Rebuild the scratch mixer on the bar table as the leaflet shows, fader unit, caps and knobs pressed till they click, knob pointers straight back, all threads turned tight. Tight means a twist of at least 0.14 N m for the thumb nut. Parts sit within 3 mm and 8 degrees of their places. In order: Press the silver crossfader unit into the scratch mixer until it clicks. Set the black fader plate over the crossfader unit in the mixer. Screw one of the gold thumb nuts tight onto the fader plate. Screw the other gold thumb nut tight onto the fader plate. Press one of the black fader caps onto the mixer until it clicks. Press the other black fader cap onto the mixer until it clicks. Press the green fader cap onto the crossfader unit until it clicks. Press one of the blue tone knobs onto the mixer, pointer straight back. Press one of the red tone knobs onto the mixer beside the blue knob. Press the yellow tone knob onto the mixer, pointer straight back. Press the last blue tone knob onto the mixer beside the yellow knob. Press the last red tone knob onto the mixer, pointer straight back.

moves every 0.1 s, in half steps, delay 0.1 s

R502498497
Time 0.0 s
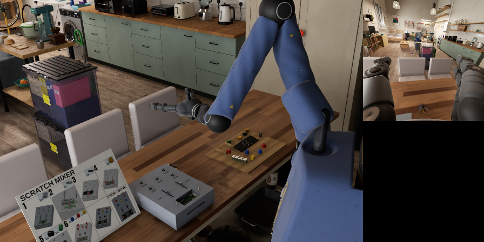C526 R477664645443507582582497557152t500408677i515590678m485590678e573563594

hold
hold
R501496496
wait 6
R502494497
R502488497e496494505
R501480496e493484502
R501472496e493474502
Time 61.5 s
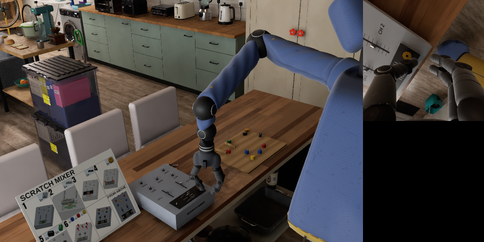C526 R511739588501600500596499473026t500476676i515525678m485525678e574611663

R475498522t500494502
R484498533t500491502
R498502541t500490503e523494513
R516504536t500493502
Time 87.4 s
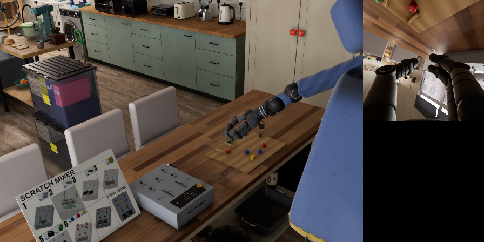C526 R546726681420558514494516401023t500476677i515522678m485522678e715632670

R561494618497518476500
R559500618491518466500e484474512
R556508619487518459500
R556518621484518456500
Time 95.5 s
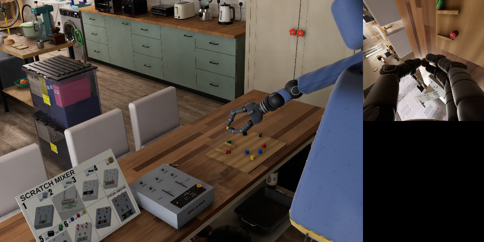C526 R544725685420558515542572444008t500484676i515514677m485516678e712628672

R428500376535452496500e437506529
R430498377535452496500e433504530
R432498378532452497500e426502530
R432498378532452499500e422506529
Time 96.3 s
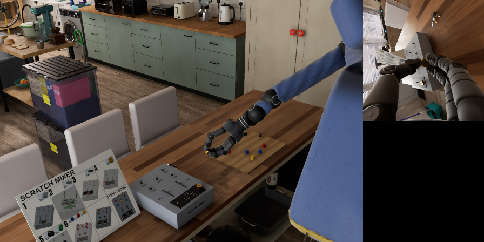C526 R516725634422561487558579519008t500484676i515514677m485516678e679629683

R438494394530456476500t500508497i500494498e366518514
R448494409526462476500t500509497e369512507
R454494422524466476500t500509496m500492497
R458492425521468477500
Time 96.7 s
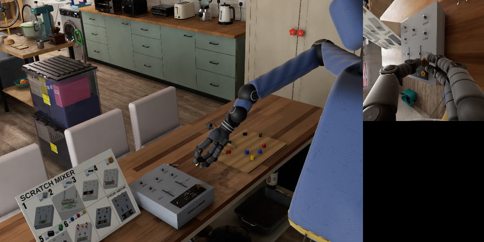C526 R504726613438576479558562554008t500484677i515514677m485516678e650631686

R458494425521468477500
R457498427523468478500
R457498429523468480500e346446465
R458500429521468479500e354446457
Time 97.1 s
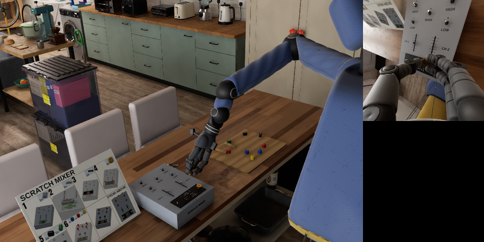C526 R495725597456587480549543576008t500484677i515514677m485516678e617621682

R460506430519468479500e359454448
R462510430521468479500
R464512433521468479500
R464514437519472477500
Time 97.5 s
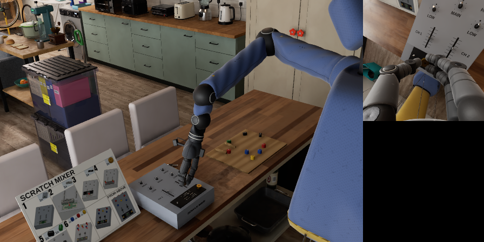C526 R487727583474595485533524591008t500484677i515514677m485516678e585611670

R467520444520474475500
R474524455520478475500
R483530466518486476500
R489526480512492481500
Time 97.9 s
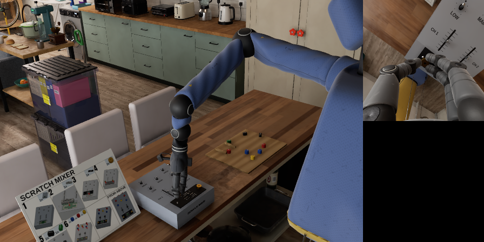C526 R481734572496600497518504598008t500484677i515514677m485516678e553605646

R496518493
R501510498502500499500t500507497i500495498m500493497
Rt500506498i500496499m500494498
hold
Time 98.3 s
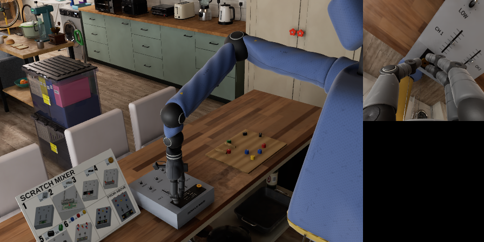C526 R481737571500600499516501599008t500484677i515514677m485516678e549606642

hold
hold
hold
hold
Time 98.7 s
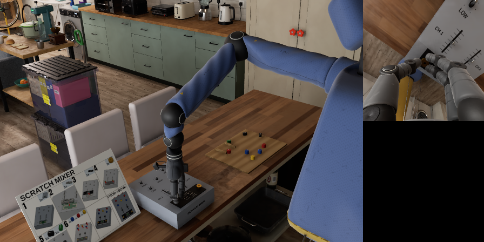C526 R480737571500600499516501599009t500484677i515514678m485516678e548606642

R501500498
hold
hold
hold
R501500496502500499500
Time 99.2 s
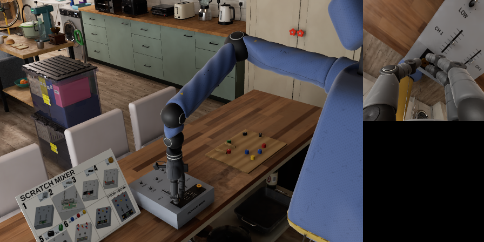C526 R481737571500600499516501599009t500484677i515514678m485516678e549607642

R499502496
R499504496502500499500
R501504496502500501500
R501504496
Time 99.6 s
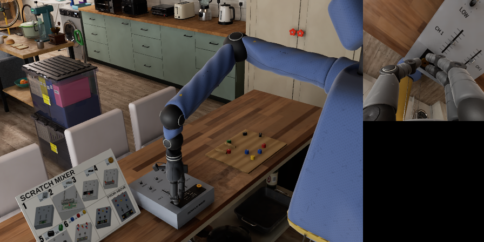C526 R481738571501600501516499599009t500484677i515514678m485516678e547607641

R501504498
R499506498
R499508496
R501506496
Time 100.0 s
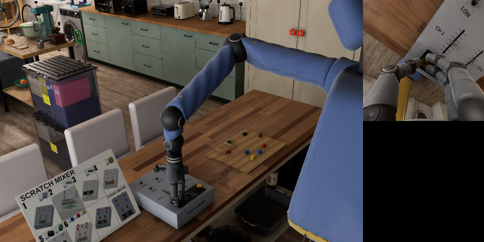C526 R480740571500600501516499599009t500484677i515514678m485516678e547608641

R501496498
Ri500495498m500493498
hold
Rm500493497
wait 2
R499498498500536500500i500496498m500494498
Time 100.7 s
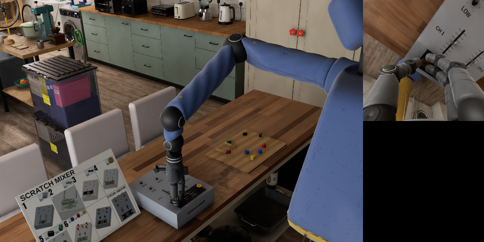C526 R480740571500600501516499599009t500484677i515514678m485515678e547608641

R499500498500574500500
R498500499500586500500
R498498499501586498500t500508497i500495498m500493497e497500497
R498498499501588498500t500509497i500494498m500492497e495490494
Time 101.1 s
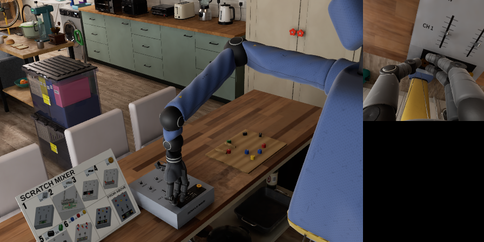C526 R480740571501600501557499582009t500484677i515514677m485516678e548613643

R498498499500588500500
R498498499500586500500e506514508
R500498500500586500500m500491497e499492498
R500498500500586500500
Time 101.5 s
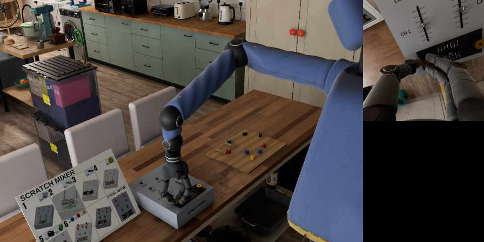C526 R480740572501600500595499530008t500484677i515514677m485516678e548613643

R500498500500582500500e509522511
R500498500498550499500
R499498498500516500500
hold
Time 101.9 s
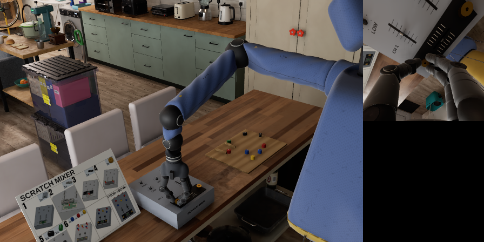C526 R480740572501600499597499475008t500485677i515514677m485516678e550615644

hold
R517496505t500506498i500495498m500493497e509484505
R535494515t500502499i500498499m500498499e524462518
R545494516502500501500t500501499i500503500m500502500e524470518
